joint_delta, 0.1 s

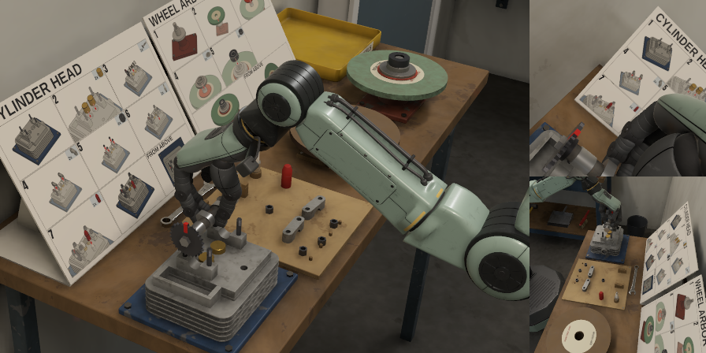R joints -20 18 101 -5 -84 -1, 638 199 151, 0 -9 -100, 95 31 -3, 14, tips 20 39 148, 31 71 150, 9 71 150, -13 51 68. Torso joints 774. Camera -163 904 918, 59 -60 -55, -69 -72 5

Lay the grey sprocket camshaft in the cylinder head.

R500493475506522502486t502524491i497487495m499488494r500499501
